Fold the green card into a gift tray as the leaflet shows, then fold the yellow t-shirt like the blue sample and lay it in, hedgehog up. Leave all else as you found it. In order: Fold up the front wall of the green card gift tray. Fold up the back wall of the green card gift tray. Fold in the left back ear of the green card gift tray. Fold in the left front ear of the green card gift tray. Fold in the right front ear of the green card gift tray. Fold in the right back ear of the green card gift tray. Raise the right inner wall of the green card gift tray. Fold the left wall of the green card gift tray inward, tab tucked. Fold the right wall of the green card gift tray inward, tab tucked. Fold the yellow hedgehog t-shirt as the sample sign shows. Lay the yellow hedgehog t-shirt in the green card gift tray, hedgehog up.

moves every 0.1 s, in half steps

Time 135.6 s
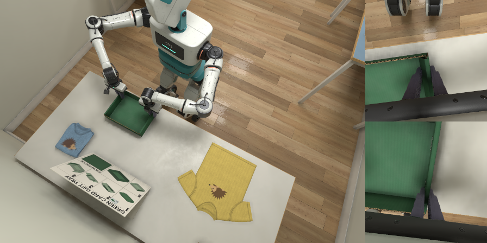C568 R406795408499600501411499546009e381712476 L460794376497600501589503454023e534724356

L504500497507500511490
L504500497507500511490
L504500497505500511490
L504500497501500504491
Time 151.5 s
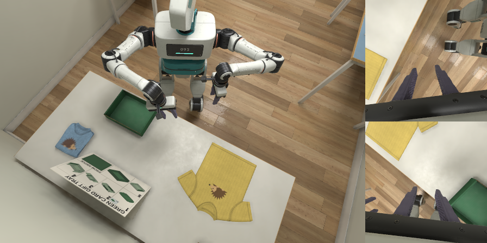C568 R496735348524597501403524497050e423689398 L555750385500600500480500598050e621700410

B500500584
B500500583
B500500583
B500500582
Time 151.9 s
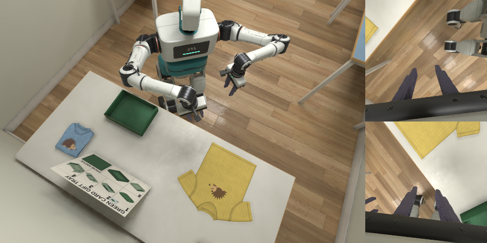C568 R530735348523597507407524473050e447689379 L577750400500600500455500589050e634700440

B500500580
B500500578
B500500575
B500500572
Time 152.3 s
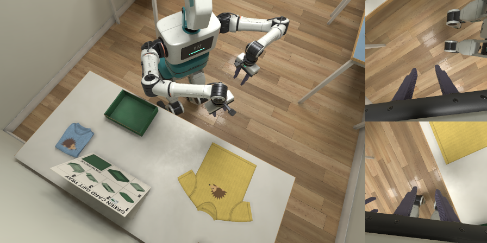C568 R559735357520597512416524452050e472689366 L594750418500600500436500577050e640700471

B500500568
B500500564
R498500498 B500500559
B500500554
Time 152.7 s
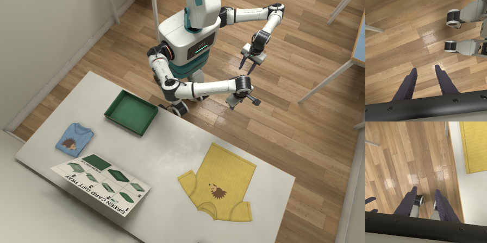C568 R581735369518597516427524436050e495689361 L604750435500600500422500563050e638700497

L500500498 B500500548
B500500542
B500500536
L498500500 B500500530
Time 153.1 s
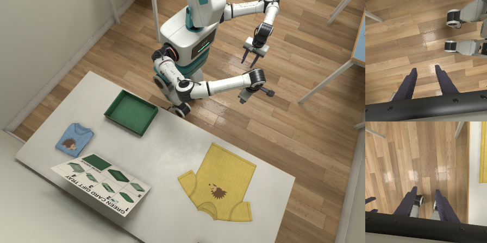C568 R594735378516597518435524428050e510689360 L608750447500600500415500553050e635700514

B500500523
R498500500 B500500516
R498500498 L500500498 B500500509
B501500503
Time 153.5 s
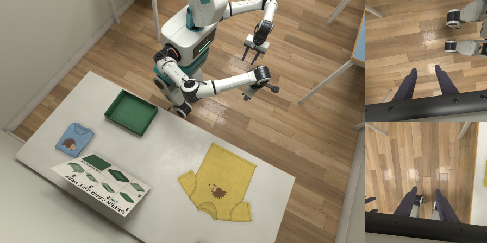C568 R598735382515597519438524425050e516689360 L609750451500600500413500549050e632700520

B507500500
B516500500
B526500500
R502502498 B534500500
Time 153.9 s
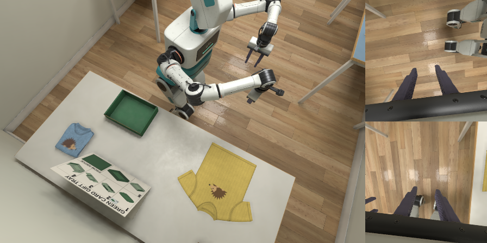C568 R604735376515597518438524425050e521689356 L616750446500600500413500549050e637700516

B542500500
B549500500
B556500500
B561500499
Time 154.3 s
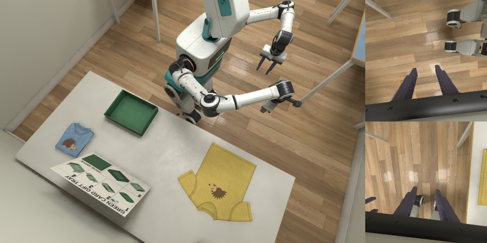C568 R622735362515597519438524425050e537689343 L633750431500600500413500549050e654700503

B564500499
B567500500
B568500500
B568500500
